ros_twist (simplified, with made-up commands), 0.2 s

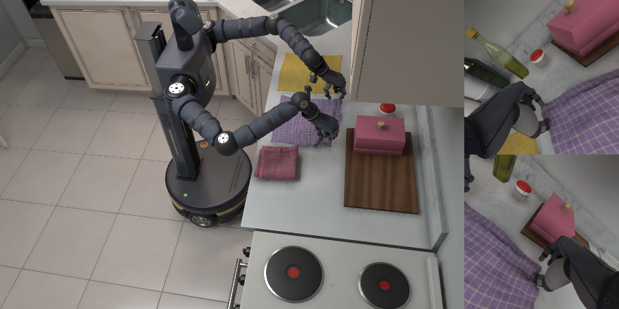R 684 -242 950, 2 0 -100, 100 2 2, 14, tips 16 26 124, 16 67 125, 6 44 74, -10 40 66, -21 39 59. L 695 -13 950, 3 0 -100, -100 -3 -3, 17, tips 16 -24 123, 16 -69 124, 6 -43 73, -10 -40 65, -21 -39 59. Base. Camera 710 -1360 2196, -24 60 -77, 96 24 -11

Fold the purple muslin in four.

right_twist: {linear: {x: 0.000, y: 0.000, z: 0.000}, angular: {x: 0.00, y: 0.00, z: 0.00}}
right_gripper: {position: 0.020}
right_thumb: {thumb_x: 0.000, thumb_y: 0.000, thumb_z: 0.000}
right_index: {index_x: 0.000, index_y: 0.000, index_z: 0.000}
right_middle: {middle_x: 0.000, middle_y: 0.000, middle_z: 0.000}
right_ring: {ring_x: 0.000, ring_y: 0.000, ring_z: 0.000}
right_little: {little_x: 0.000, little_y: 0.000, little_z: 0.000}
left_twist: {linear: {x: 0.000, y: 0.000, z: 0.000}, angular: {x: 0.00, y: 0.00, z: 0.00}}
left_gripper: {position: 0.026}
left_thumb: {thumb_x: 0.000, thumb_y: 0.000, thumb_z: 0.000}
left_index: {index_x: 0.000, index_y: 0.000, index_z: 0.000}
left_middle: {middle_x: 0.000, middle_y: 0.000, middle_z: 0.000}
left_ring: {ring_x: 0.000, ring_y: 0.000, ring_z: 0.000}
left_little: {little_x: 0.000, little_y: 0.000, little_z: 0.000}
cmd_vel: {linear: {x: 0.000, y: 0.000}, angular: {z: 0.00}}
